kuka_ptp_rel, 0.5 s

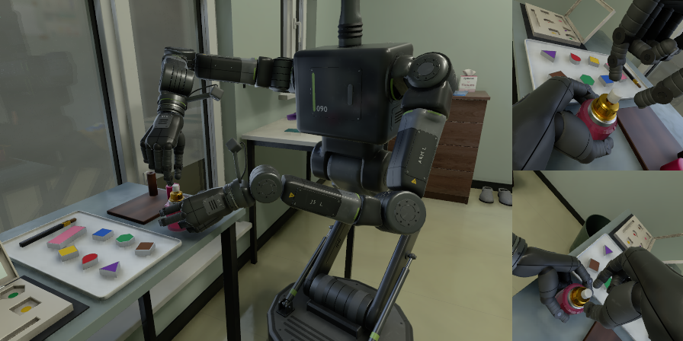R joints 107 43 -103 102 79 -51 33, 546 -125 120, -2 1 -100, 85 52 -1, 12, tips 15 28 125, 15 66 125, 7 44 74, -10 40 66, -21 39 59. L joints 35 5 -42 91 22 -40 76, 548 -131 34, 9 -89 -45, -99 -11 0, 39, tips 15 -20 124, 24 -72 125, 6 -76 125, -10 -43 56, -22 -42 51. Torso joints 230. Base. Camera 932 493 369, -69 -65 -32, -68 73 -2

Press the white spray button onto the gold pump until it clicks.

R: PTP_REL {A1 0.46, A2 1.85, A3 0.33, A4 1.38, A5 0.56, A6 -0.57, A7 -0.79}
R: GRIP(10.9)
L: PTP_REL {A1 0.02, A2 0.03, A3 0.00, A4 -0.04, A5 0.06, A6 0.04, A7 -0.02}
L: GRIP(24.7)
